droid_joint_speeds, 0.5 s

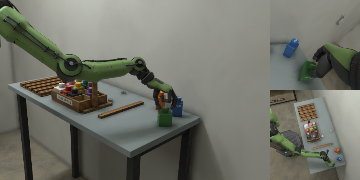R joints 32 40 54 -57 47, 574 -618 90, 9 -15 -98, 49 -86 17, 40, tips 15 20 124, 24 75 125, 6 74 126, -10 40 66. Torso joints 797. Base. Camera -416 -1297 557, 72 62 -32, 67 -75 4

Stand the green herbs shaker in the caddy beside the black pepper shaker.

[0.00, -0.01, -0.04, 0.03, -0.01, 0.66, 0.001, 0.007, 0.000, 0.000, -0.009, 0.000, 0.000, -0.010, -0.002, 0.000, 0.000, 0.000, 0.000, 0.000, 0.000, 0.000]
